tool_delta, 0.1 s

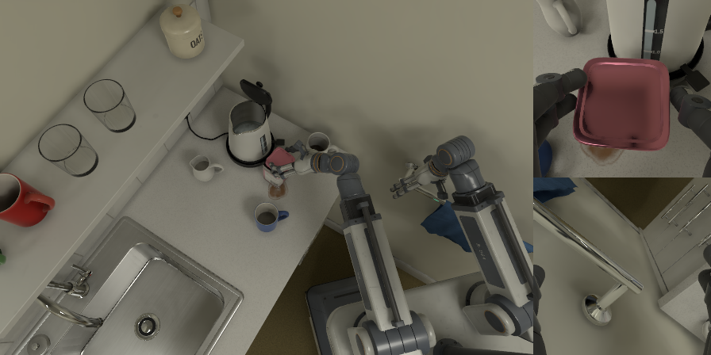R 462 1055 401, 0 100 0, -97 0 -23, 126, tips 0 -75 146, 12 74 147, -12 74 147. L 43 1080 506, -69 63 36, 56 15 81, 73, tips 0 49 145, 12 -36 146, -12 -46 147. Camera 2137, 0 93 38, 100 0 0

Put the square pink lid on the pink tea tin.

R500500500 L500499508500502501486t500496500i500498500m500507500
